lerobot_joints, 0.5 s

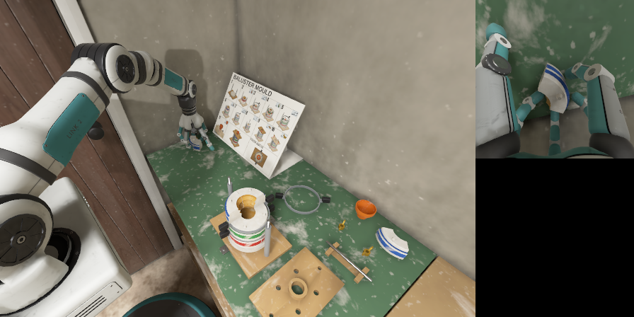R joints -34 67 59 1 56 -65, 628 388 28, -3 0 -100, -14 99 1, 119, tips 0 -108 137, 39 -13 146, 24 33 147, -31 44 147, -27 -9 147. Torso joints 733. Base. Camera 207 -376 645, 50 56 -66, 71 -70 -6
{"j1.pos": -33.8, "j2.pos": 66.6, "j3.pos": 58.9, "j4.pos": 1.4, "j5.pos": 55.8, "j6.pos": -64.8, "grip.pos": 75, "thumb_x.pos": 0.0, "thumb_y.pos": -108.2, "thumb_z.pos": 137.4, "index_x.pos": 39.0, "index_y.pos": -12.8, "index_z.pos": 146.1, "middle_x.pos": 23.8, "middle_y.pos": 33.0, "middle_z.pos": 146.8, "ring_x.pos": -31.5, "ring_y.pos": 43.7, "ring_z.pos": 147.2, "little_x.pos": -27.1, "little_y.pos": -9.1, "little_z.pos": 146.7, "t1.pos": 732.9, "forward.pos": 0.0, "left.pos": 0.0, "turn_left.pos": 0.0}

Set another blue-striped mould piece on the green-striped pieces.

{"j1.pos": -33.8, "j2.pos": 66.6, "j3.pos": 58.9, "j4.pos": 1.4, "j5.pos": 55.8, "j6.pos": -64.8, "grip.pos": 71, "thumb_x.pos": 0.0, "thumb_y.pos": -107.5, "thumb_z.pos": 137.7, "index_x.pos": 29.5, "index_y.pos": -9.7, "index_z.pos": 147.0, "middle_x.pos": 18.6, "middle_y.pos": 25.6, "middle_z.pos": 146.9, "ring_x.pos": -31.2, "ring_y.pos": 44.1, "ring_z.pos": 147.4, "little_x.pos": -18.1, "little_y.pos": -5.7, "little_z.pos": 147.8, "t1.pos": 733.0, "forward.pos": 0.0, "left.pos": 0.0, "turn_left.pos": 0.0}
